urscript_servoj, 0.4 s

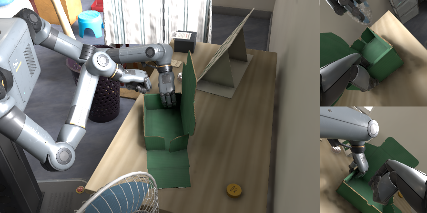R joints 33 16 -51 117 -8 -92 56, 531 38 159, 26 3 -96, 96 10 26, 0, tips 23 44 81, 23 47 124, 6 44 75, -13 41 67. L joints 37 23 -19 82 62 -85 -61, 627 113 37, 14 3 -99, -2 100 3, 4, tips 17 -34 123, 24 -54 125, 6 -55 125, -13 -56 121. Torso joints 646. Base. Camera 565 -964 926, 2 76 -64, 100 -4 -2
servoj([0.5674, 0.2771, -0.8962, 2.0442, -0.1351, -1.6135, 0.9855]) # right
rq_move(255) # right
set_thumb([0.023, 0.044, 0.081]) # right
set_index([0.023, 0.047, 0.124]) # right
set_middle([0.006, 0.044, 0.075]) # right
set_ring([-0.013, 0.041, 0.067]) # right
servoj([0.6476, 0.3939, -0.3365, 1.4390, 1.0773, -1.4823, -1.0646]) # left
rq_move(244) # left
set_thumb([0.017, -0.034, 0.123]) # left
set_index([0.024, -0.054, 0.125]) # left
set_middle([0.006, -0.055, 0.125]) # left
set_ring([-0.013, -0.056, 0.121]) # left
set_torso([0.646])
set_base([0.000, 0.000, 0.0000])

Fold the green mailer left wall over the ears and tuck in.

servoj([0.5172, 0.3380, -0.8410, 2.1626, -0.1669, -1.7428, 1.0115]) # right
set_thumb([0.024, 0.044, 0.081]) # right
set_index([0.023, 0.046, 0.124]) # right
set_middle([0.006, 0.044, 0.076]) # right
servoj([0.7460, 0.4105, -0.3326, 1.2712, 1.1675, -1.5296, -1.2592]) # left
rq_move(255) # left
set_thumb([0.020, -0.058, 0.114]) # left
set_index([0.023, -0.040, 0.119]) # left
set_middle([0.006, -0.048, 0.121]) # left
set_ring([-0.014, -0.055, 0.120]) # left
set_base([0.000, 0.000, -0.0001])
